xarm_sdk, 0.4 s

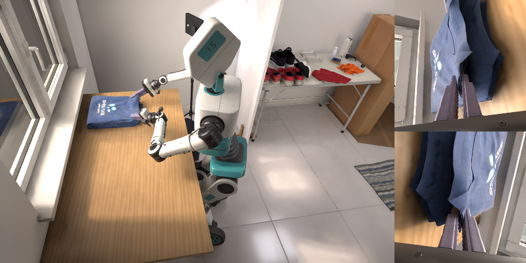R 667 -357 820, 80 34 -49, 46 17 87, 8. L 591 -154 822, 86 -34 -38, -46 -17 -87, 8. Base. Camera 0 1102 1951, 9 -73 -68, -98 -17 5
right.set_servo_cartesian([666.6, -357.0, 820.1, 119.1, -1.4, 112.5])
right.set_gripper_position(53)
left.set_servo_cartesian([591.2, -154.3, 821.6, -113.8, -17.5, -104.2])
left.set_gripper_position(52)
base.move(0.0, 0.0, 0.0)

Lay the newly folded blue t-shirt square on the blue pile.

right.set_servo_cartesian([660.9, -357.3, 817.8, 119.3, -1.4, 112.5])
right.set_gripper_position(0)
left.set_servo_cartesian([585.4, -154.4, 819.1, -113.9, -17.6, -104.2])
left.set_gripper_position(30)
base.move(-0.3, 0.0, 0.0)
